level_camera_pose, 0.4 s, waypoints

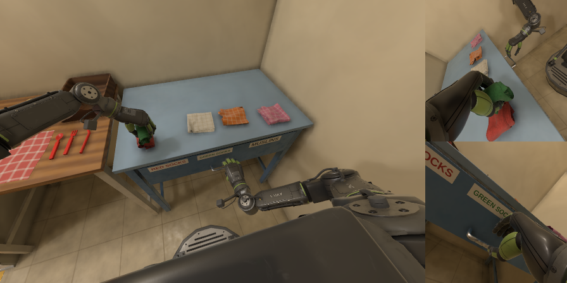R 66 668 343, -17 79 59, -20 -62 76, 31, tips 15 24 124, 21 70 125, 4 70 125, -12 71 121, -28 73 109. L -272 456 382, -1 100 0, -97 -1 -26, 12, tips 15 -34 124, 22 -61 126, 4 -61 125, -13 -57 122, -27 -57 109. Base. Head -15 52. Camera 1368, 0 79 61, 100 0 0
R516667336483579559480438576031t500500500i500500500m500500500r500500500l500500500 L432614345499600500403499474012t500500500i500500500m500500500r500500500l500500500 B500500500 E500500

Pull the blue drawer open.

R514679343483579559480439576031m500501500 L432614345499600499404499474000t502485495i499509497m500504498r500501499
